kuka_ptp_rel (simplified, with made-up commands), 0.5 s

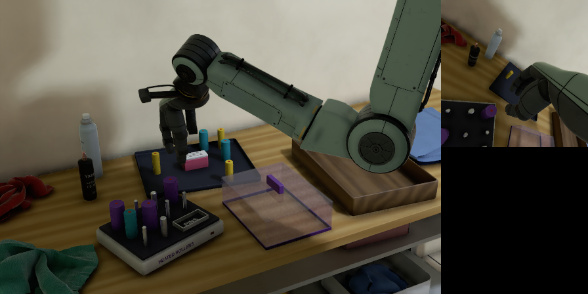R joints -32 4 109 -27 -88 45, 535 195 133, -1 0 -100, 95 -30 -1, 35, tips 20 29 148, 31 83 150, 8 83 150, -13 48 80. Torso joints 646. Base. Camera -453 753 691, 75 -50 -44, -57 -82 -3

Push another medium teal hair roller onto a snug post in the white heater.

PTP_REL {A1 16.38, A2 1.37, A3 -2.10, A4 7.78, A5 6.66, A6 -13.64}
GRIP(34.9)
